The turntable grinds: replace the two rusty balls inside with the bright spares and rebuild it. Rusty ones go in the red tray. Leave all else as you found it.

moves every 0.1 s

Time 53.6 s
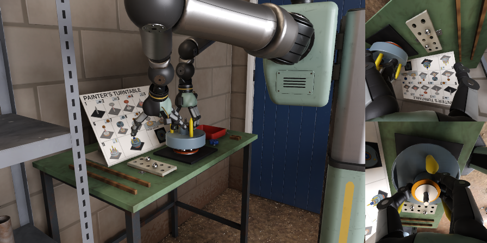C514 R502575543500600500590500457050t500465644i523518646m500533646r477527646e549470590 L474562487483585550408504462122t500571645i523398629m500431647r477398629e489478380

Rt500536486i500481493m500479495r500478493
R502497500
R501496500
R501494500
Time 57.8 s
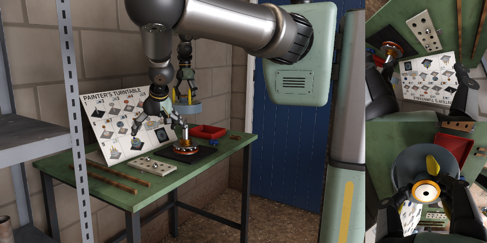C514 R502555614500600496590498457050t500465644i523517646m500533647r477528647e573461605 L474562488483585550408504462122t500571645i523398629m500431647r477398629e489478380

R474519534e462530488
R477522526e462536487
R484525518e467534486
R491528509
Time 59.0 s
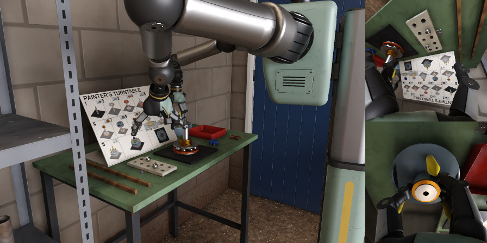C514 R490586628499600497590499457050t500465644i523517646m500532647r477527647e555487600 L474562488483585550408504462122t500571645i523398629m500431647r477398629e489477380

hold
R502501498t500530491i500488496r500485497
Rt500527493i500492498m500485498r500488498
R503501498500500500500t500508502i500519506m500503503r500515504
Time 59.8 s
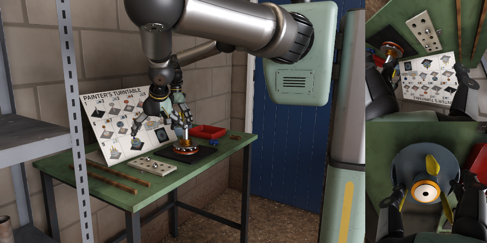C514 R490586628500600497590499457109t500438649i523585642m500564650r477586641e555488600 L474562487483585550408504462122t500571645i523398629m500431647r477398629e489477380

Ri500513491r500513491
Ri500511491r500510492
R501499499m500501499r500507494 L501499500
R501490499t500502499m500496499 L505502508499504500500
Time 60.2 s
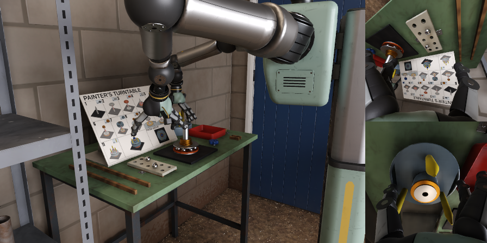C514 R490586628500600497590499457126t500426646i523600631m500573647r477601631e555488600 L474562487483585550408504462122t500571645i523398629m500431647r477398629e489477380

R502478499t500506499m500493499 L510506517498509500500
R502466500t500509499m500491499 L515511529498516500500
R502460499t500510499m500490500 L518514538497521499500
R506464487497501502500t500509500m500490500 L521516542497523499500e478500552
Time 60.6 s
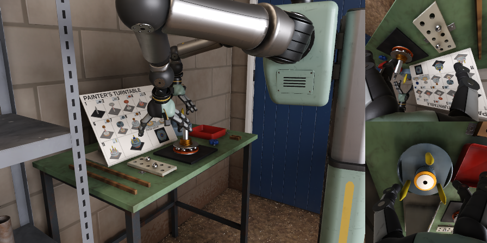C514 R491573628499600497590499457110t500435645i523602629m500563646r477602629e557480601 L480567499495587549401504483122t500571645i523398629m500431647r477398629e482477394

R513473472494503503500t500507500m500489500 L522517544499524499500e481503553
R520482462492504505500t500506500m500489500 L522517544500524499500e485506553
R522487454490504506500t500506500m500489500 L522517545502524500500e488509552
R524493451489504506500t500507500m500489497 L522517542503523499500e492512549
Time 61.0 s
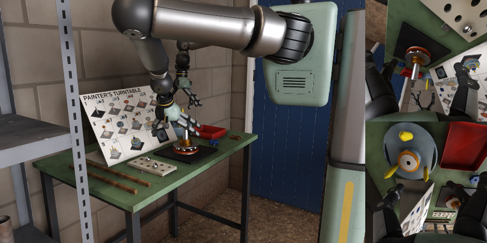C514 R497565612492599486588501453089t500443645i523602629m500549646r477602629e575476611 L490575519513587547402504519122t500571645i523398629m500431647r477398629e475479417

R522495449489505506500t500508499m500489492 L520515540503522499500
R523500449489505506500t500508499m500489488 L515513531503517499500
R522503450488504506500t500509498m500490487 L510508522503512499500
R522507449488504505500t500509495m500490492e530515509 L506504510502506500500
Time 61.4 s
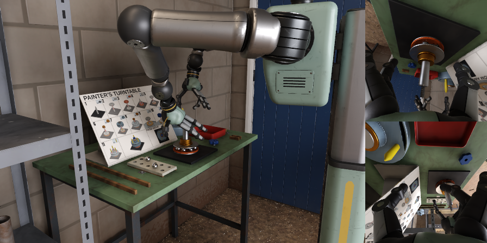C514 R506564591481594472585501447065t500451644i523602629m500534635r477602629e593481618 L497581533528585545411505545122t500571645i523398629m500431647r477398629e474484433

R522510449488504505500t500509492m500490496e528515507
R522512451489504505500t500509489m500490499
R520512455489504505500t500509488m500494499 L500499498
R515510465491503504500t500510492m500495500
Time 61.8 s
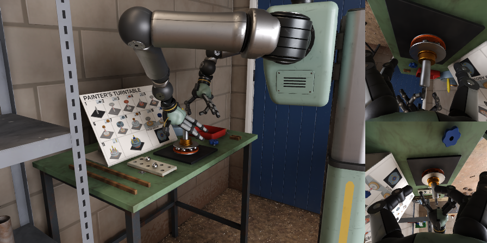C514 R515569570472587459581498442041t500464633i523602629m500523631r477602629e605488620 L497581534528585545411504546122t500571645i523398629m500431647r477398629e474484434

R510508476494501502500t500508496m500496500
R506504486496500501500t500507499m500497500
Rt500506500
Rt500507500
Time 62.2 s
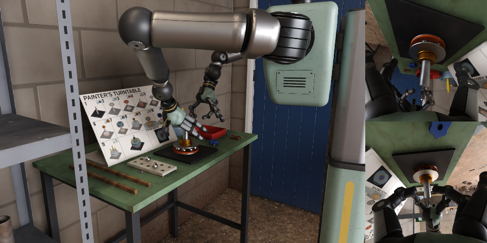C514 R518571563470583454580497441029t500473629i523602629m500520631r477602629e608490621 L497581534528585545411504546122t500571645i523398629m500431647r477398629e474484434

Rt500505499i500499501m500494498r500499501
Rt500499500i500501500m500501500r500501500
Rt500502500m500501500
L500499498
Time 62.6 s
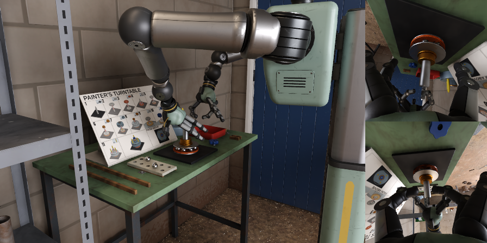C514 R518571563470583454581496441025t500476629i523603629m500518630r477603629e608490621 L497581534528585545411504546122t500571645i523398629m500431647r477398629e474484434

R499499498 L500499497
hold
R500499498
hold
hold
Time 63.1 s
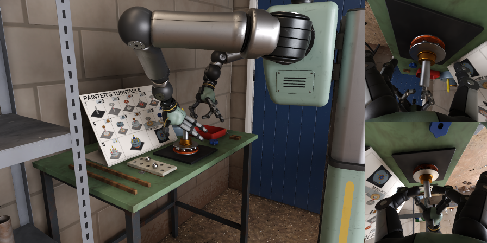C514 R517571563470583454581496441023t500478629i523603629m500519630r477603629e608490621 L497581534528585545411504546122t500571645i523398629m500431647r477398629e474484433

L502506503t500497500m500502500
L505514508t500495501m500506501
L507519511t500483504i500504504m500526504r500504504
L507518512t500499500i500499500m500500499r500499500
